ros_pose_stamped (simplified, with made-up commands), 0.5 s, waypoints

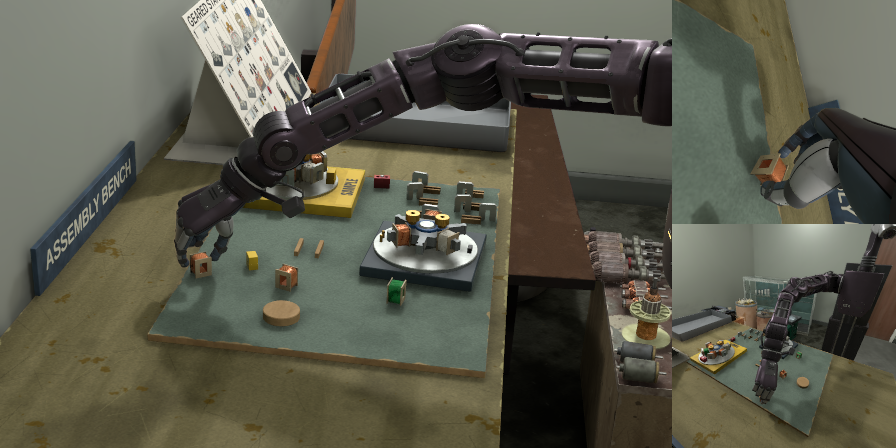R 709 -148 37, 22 -26 -94, 75 66 0, 18, tips 13 18 105, 13 60 106, 5 37 62, -8 34 56, -18 33 50. Base. Camera 245 1136 734, 19 -88 -43, -97 -22 3
pose: {position: {x: 0.7088, y: -0.1482, z: 0.0369}, orientation: {x: 0.407, y: 0.897, z: -0.071, w: 0.156}}
gripper: {position: 0.0181}
thumb: {thumb_x: 0.0130, thumb_y: 0.0177, thumb_z: 0.1047}
index: {index_x: 0.0126, index_y: 0.0602, index_z: 0.1057}
middle: {middle_x: 0.0054, middle_y: 0.0365, middle_z: 0.0624}
ring: {ring_x: -0.0083, ring_y: 0.0337, ring_z: 0.0556}
little: {little_x: -0.0181, little_y: 0.0325, little_z: 0.0500}
base: {forward: 0.0000, left: 0.0000, turn_left: 0.000}

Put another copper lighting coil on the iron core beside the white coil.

pose: {position: {x: 0.7088, y: -0.1487, z: 0.0317}, orientation: {x: 0.407, y: 0.897, z: -0.072, w: 0.157}}
gripper: {position: 0.0000}
thumb: {thumb_x: 0.0132, thumb_y: 0.0307, thumb_z: 0.1022}
index: {index_x: 0.0138, index_y: 0.0453, index_z: 0.1027}
middle: {middle_x: 0.0054, middle_y: 0.0365, middle_z: 0.0604}
ring: {ring_x: -0.0083, ring_y: 0.0337, ring_z: 0.0536}
little: {little_x: -0.0175, little_y: 0.0325, little_z: 0.0490}
base: {forward: 0.0001, left: 0.0000, turn_left: 0.000}
